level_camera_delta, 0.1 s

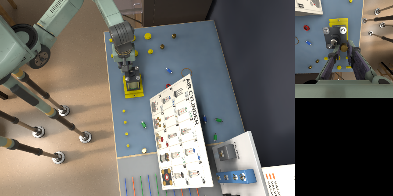R -71 937 468, 0 100 0, -100 0 -9, 20. Base. Camera 1938, 2 95 33, 100 -2 0

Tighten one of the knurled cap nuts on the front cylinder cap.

R500500500500562500493 B500500500
